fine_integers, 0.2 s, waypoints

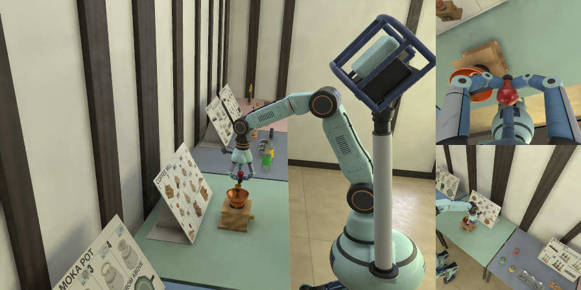R 466 -54 168, 0 0 -100, -62 -78 0, 15, tips 0 -17 131, 13 7 132, -13 7 131. Base. Camera 74 1262 855, 33 -87 -36, -93 -37 3
46583,-5396,16833,-29641,10323,-13,1486,0,-1695,13114,1264,717,13160,-1284,739,13121,0,0,0

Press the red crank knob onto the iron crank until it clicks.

46587,-5396,16356,-29640,10322,-17,53,0,-158,12073,-931,-508,11115,793,-470,11255,5,2,0
